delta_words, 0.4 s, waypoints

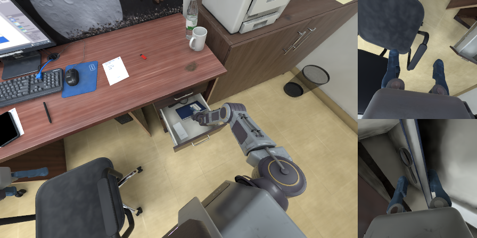R 109 832 397, -32 65 69, 28 76 -59, 42. L -439 387 -38, 0 100 0, 81 0 58, 72. Base. Camera 1271, 0 93 38, 100 0 0

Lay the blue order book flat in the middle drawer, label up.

R right 13 down 45 near 28 tipnear 12 tipright 6 open 10 L right 0 B500500500
